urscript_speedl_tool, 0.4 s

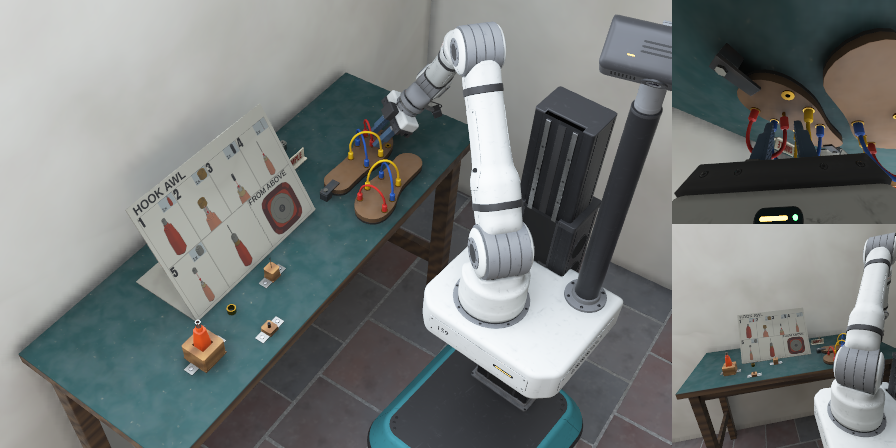R 79 1428 1625, -61 79 -1, 28 20 -94, 28. Base. Camera 1486, -1 73 68, 100 2 0

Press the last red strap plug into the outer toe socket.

speedl(in_tool([-0.003, 0.002, 0.022, 0.00, 0.00, 0.00]), a=5)
rq_move(190)
set_base([0.000, 0.000, 0.000])
